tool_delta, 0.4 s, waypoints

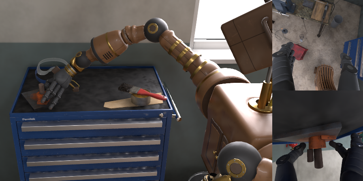R -370 708 1221, -73 62 -31, 37 -2 -93, 66, tips 0 -43 145, 23 92 137, 0 41 147, -23 92 138. L 85 577 412, -50 86 -10, -31 -7 95, 126, tips 0 76 145, 23 -74 147, 0 -74 147, -23 -74 147. Camera 744, 2 48 88, 100 -5 0

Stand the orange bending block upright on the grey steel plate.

R491499477500500500502t500499500i500510493m500501500r500510492 L500501500
